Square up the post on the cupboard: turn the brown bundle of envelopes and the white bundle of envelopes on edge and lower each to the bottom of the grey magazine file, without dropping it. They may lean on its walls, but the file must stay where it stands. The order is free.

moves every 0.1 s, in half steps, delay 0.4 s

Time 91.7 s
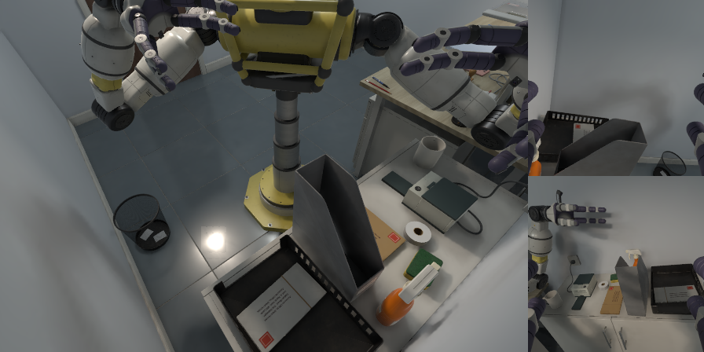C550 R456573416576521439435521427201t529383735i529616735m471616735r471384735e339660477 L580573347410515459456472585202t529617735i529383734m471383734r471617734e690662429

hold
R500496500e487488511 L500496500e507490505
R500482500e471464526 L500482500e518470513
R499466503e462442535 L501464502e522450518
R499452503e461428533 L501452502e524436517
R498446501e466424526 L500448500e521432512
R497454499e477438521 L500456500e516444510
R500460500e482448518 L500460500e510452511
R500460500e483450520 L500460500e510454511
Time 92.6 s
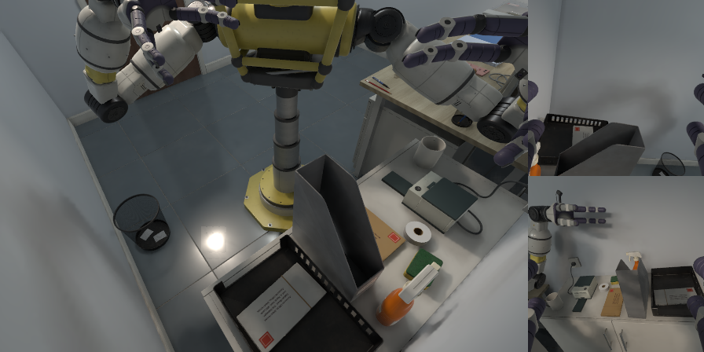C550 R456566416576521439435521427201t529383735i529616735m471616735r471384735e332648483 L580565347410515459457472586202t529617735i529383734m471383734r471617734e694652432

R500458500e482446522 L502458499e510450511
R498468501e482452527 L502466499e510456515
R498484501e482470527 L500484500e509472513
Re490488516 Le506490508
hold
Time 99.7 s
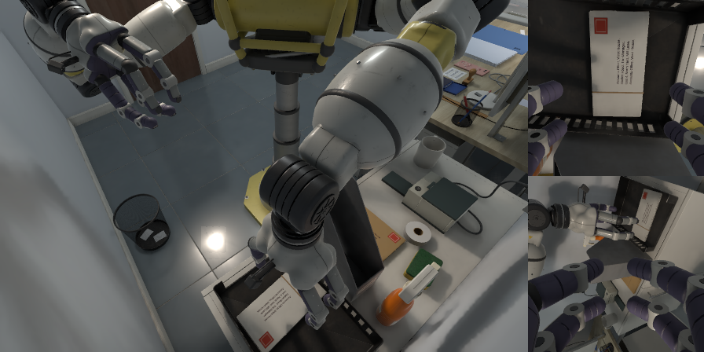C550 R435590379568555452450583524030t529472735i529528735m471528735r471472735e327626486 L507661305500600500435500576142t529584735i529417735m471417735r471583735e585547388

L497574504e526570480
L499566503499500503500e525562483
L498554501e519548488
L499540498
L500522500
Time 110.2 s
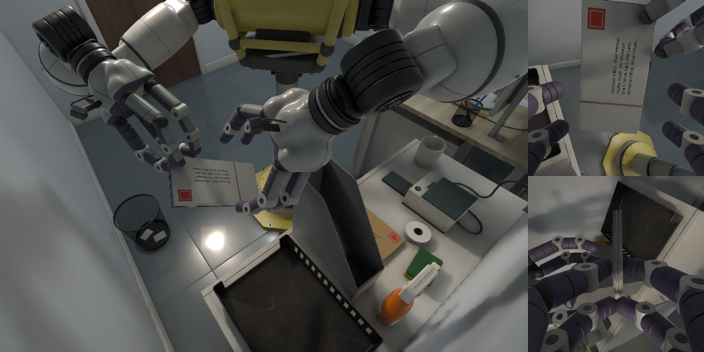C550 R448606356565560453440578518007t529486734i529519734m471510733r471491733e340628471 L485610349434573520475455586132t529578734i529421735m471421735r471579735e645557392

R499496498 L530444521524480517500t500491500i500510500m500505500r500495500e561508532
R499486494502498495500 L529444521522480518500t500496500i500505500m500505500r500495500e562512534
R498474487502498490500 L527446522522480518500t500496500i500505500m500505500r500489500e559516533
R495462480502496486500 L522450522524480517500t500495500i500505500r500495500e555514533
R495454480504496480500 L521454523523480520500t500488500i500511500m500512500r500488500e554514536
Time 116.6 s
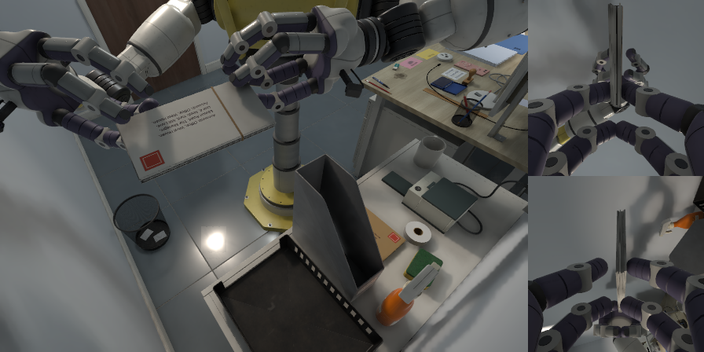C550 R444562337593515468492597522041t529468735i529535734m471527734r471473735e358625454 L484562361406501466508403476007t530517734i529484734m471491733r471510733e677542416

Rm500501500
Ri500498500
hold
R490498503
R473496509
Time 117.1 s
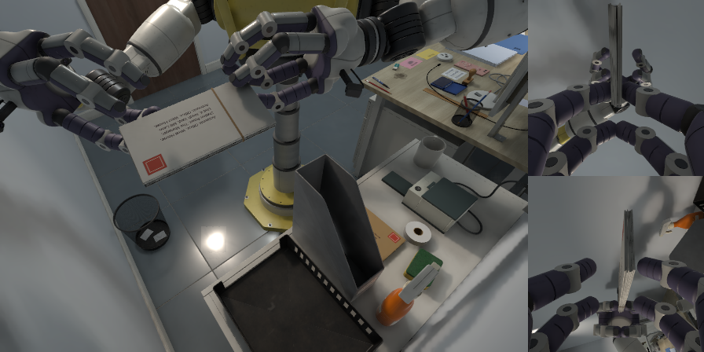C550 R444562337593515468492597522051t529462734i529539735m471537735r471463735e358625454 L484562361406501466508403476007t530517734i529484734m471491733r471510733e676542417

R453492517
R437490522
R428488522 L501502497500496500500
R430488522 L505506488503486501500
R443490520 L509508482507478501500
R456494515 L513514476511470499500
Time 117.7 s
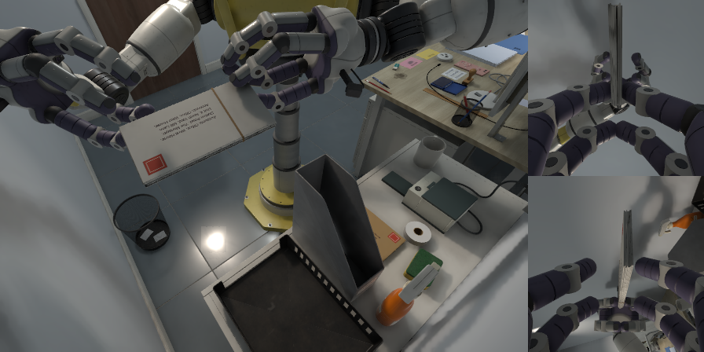C550 R437561339593515468492597522050t529462734i529538735m471538735r471463735e353624457 L484562361406501466508403476007t530517734i529484734m471491733r471510733e676542417

R471496510 L517514471511464499500e448412522
L515512472512462501500e449432510
L519514470514462502500e446448500
L517512471514464502500e449462492
L514508475515466504500e446466491
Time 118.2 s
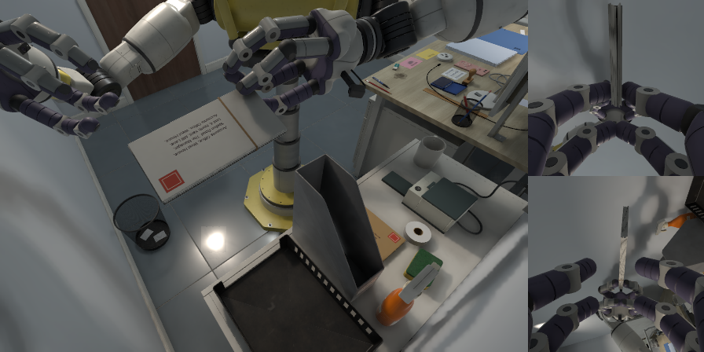C550 R421558345593515467492597522050t529462734i529538735m471538735r471463735e347622462 L487565356413502450513405473007t530517734i529484734m471491733r471510733e670527420

L516508474516466505500
L516506474514464506500
L517506476514466506500
L519506475517466507500
R500500500 L521502474518466509500
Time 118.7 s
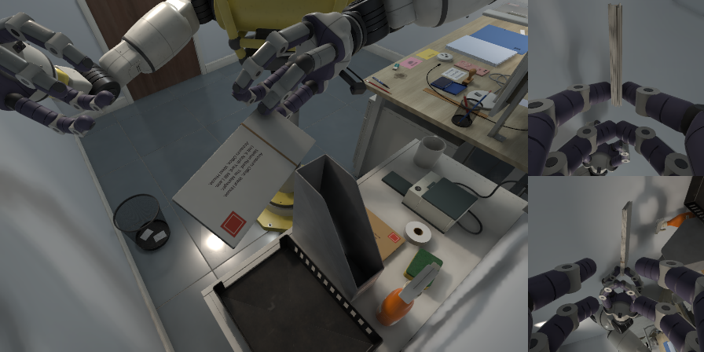C550 R421558345593515468492597522050t529462734i529538735m471538735r471463735e347622461 L493568347433509426526410466007t530517734i529484734m471491733r471510733e657517419

L521502474519466511500e441466503
L521502474517468512500e445470503
L522500473517468512500
L525498474519468511500
L525498474520468513500
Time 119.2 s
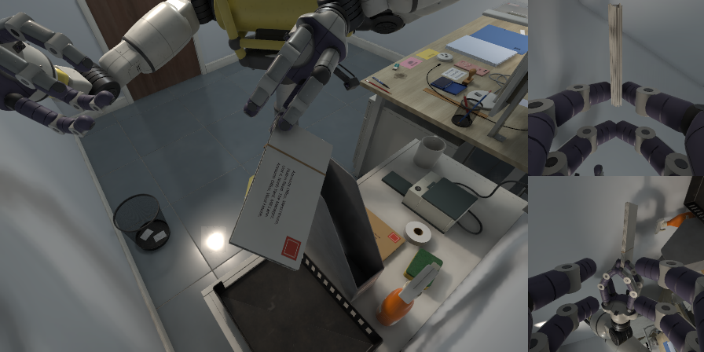C550 R421558345593515468492597522050t529462734i529538735m471538735r471463735e347622461 L499570339457518412544418462007t530517734i529484734m471491733r471510733e643509419

L525498474518470513500
L527500473518472513500
L529500472518472513500
L529500474518472513500e477494498
L529502472521472514500
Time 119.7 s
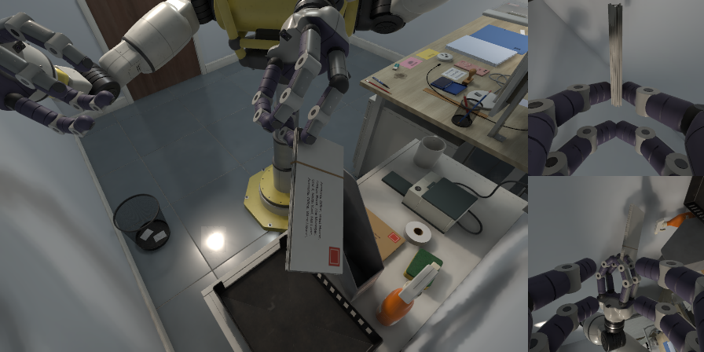C550 R421558345593515468492597522050t529462734i529538735m471538735r471463735e347622461 L507571332480530407563432464007t530517734i529484734m471491733r471510733e634505419

L531502473520472513500
L533502472519472515500
L531504473519474515500
L533504472519474515500
L534508474518474513500
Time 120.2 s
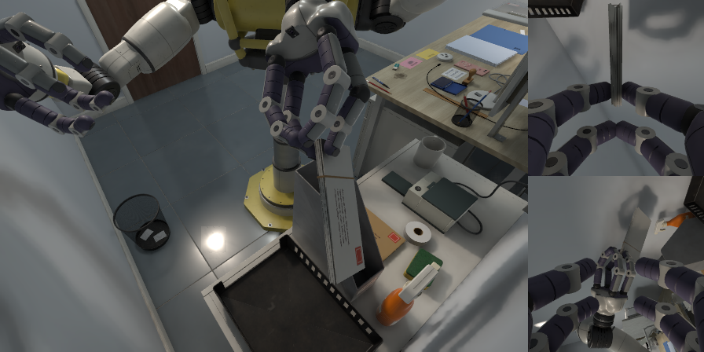C550 R421558345593515468492597522050t529462734i529538735m471538735r471463735e347622461 L515572325499547412580448471007t530517734i529484734m471491733r471510733e629505417

L534510474519474515500e493508490
L534510474519474515500
L535510476517474516500
L536516478517474516500
L536520478519474515500
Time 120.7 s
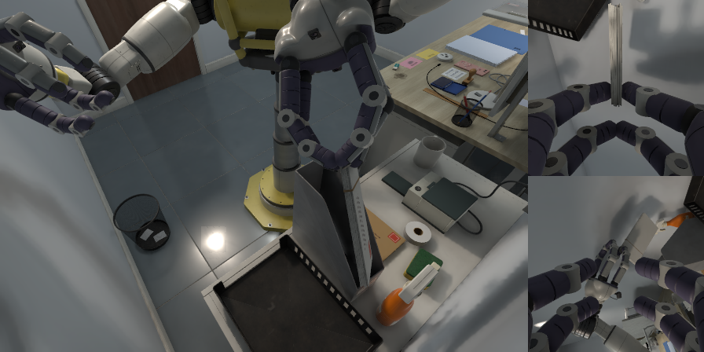C550 R421558345593515468492597522050t529462734i529538735m471538735r471463735e347622461 L525575318511564424592465484007t530517734i529484734m471491733r471510733e628508414

L534522479519476515500i501530486
L533524481519476515500
L534526483518474513500e497518486
L530530485518474513500e496518487
L528532488519474515500e501522484
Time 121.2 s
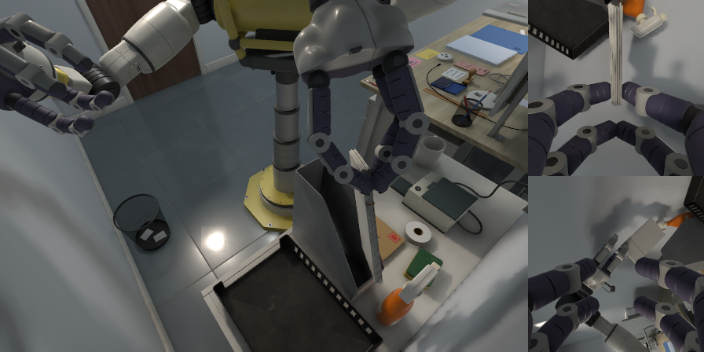C550 R421558345593515468492597522050t529462734i529538735m471538735r471463735e347622461 L535580312517579442598481503007t530517734i529484734m471491733r471510733e629514409

L528536493519474515500
L527540496519474515500
L524544499518474513500
L521548501518472513500
L518552504518472513500e510532484
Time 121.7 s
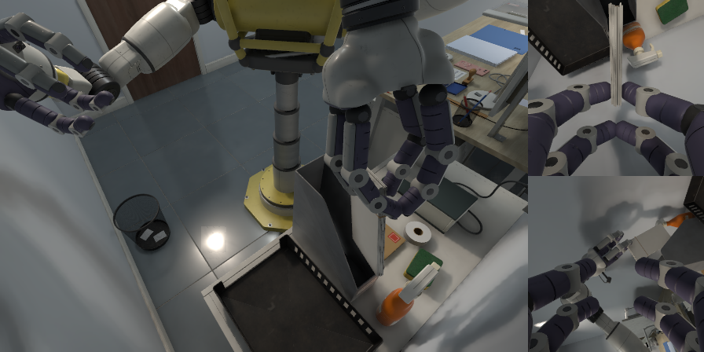C550 R421558345593515468492597522050t529462734i529538735m471538735r471463735e347622461 L543588309516591462597493525007t530517734i529484734m471491733r471510733e629521404

L516548505515476513500e513526489
L513536507512484510500e512520492
L505522506507490505500
L500508504504496503500
hold
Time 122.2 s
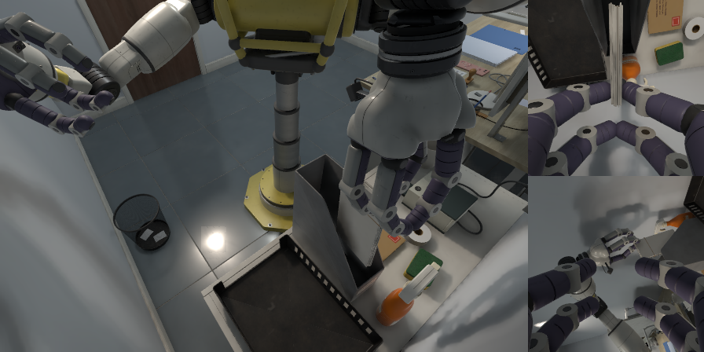C550 R421558345593515468492597522050t529462734i529538735m471538735r471463735e347622461 L549602310511598482588499548007t530517734i529484734m471491733r471510733e631529400

L500498500500500500500
hold
L501516497
L501542497
L502568499503500501500i501530486e510526488
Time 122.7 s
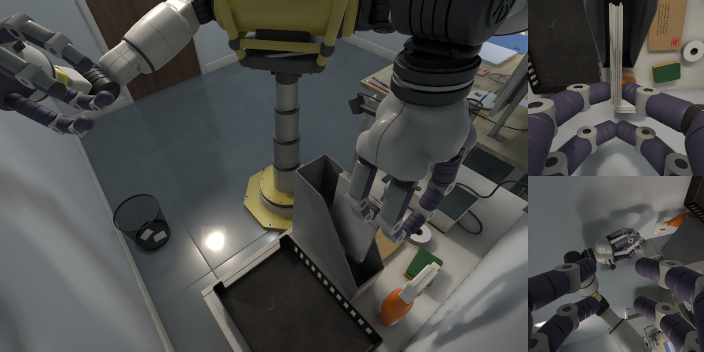C550 R421558345593515468492597522050t529462734i529538735m471538735r471463735e347622461 L550606311508599487584500554007t530517734i529484734m471491733r471510733e632531399

L502580499504500503500i501530486e512528487
L500586500504500503500i501530486e511534486
L499590498i501530486e511538486
L501582497502500504500i501530486e509534487
L502564499i501530486
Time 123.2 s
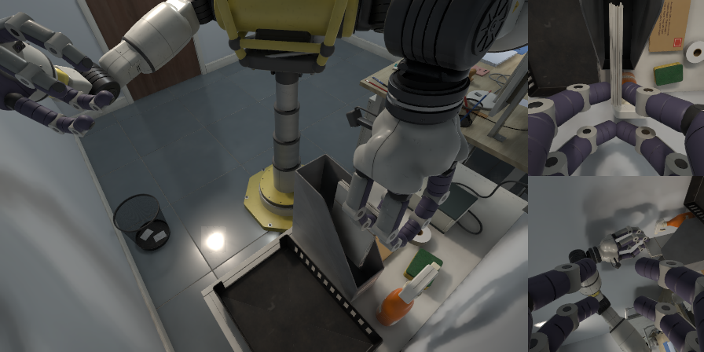C550 R421558345593515468492597522050t529462734i529538735m471538735r471463735e347622461 L550616311508599488584500554007t530517734i529484734m471491733r471510733e634536397

L500540500i501530486
L501518502501500502500t500477489i501530486
Li501530486
L500498500i501530486
Li501530486
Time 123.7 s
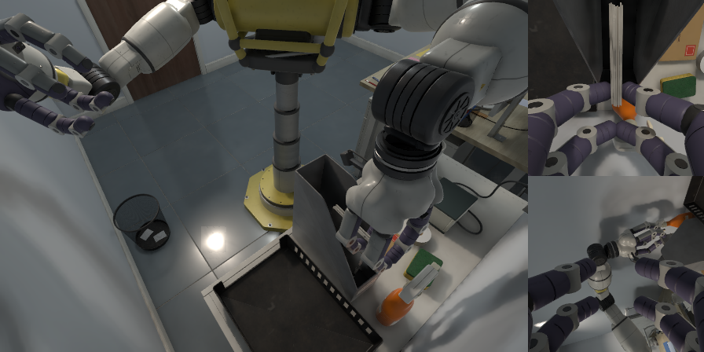C550 R421558345593515468492597522050t529462734i529538735m471538735r471463735e347622461 L550637311507599490584500554007t530517734i529484734m471491733r471510733e636544393

L500502500i501530486
L498506501i501530486
L498510501i501530486
L500508500i501530486
L500506500i501530486
